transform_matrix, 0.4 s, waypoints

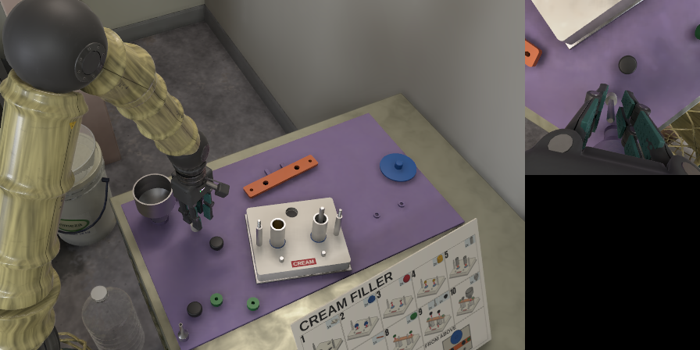R 545 -194 74, 0 0 -100, -100 2 0, 26. Base. Camera 27 -761 1132, 51 38 -77, 59 -81 0
matrix: -0.020 -1.000 0.001 0.545 -1.000 0.020 -0.002 -0.194 0.002 -0.001 -1.000 0.074; gripper: 0.026
base: 0.000 0.000 0.000

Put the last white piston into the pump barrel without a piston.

gripper: 0.000
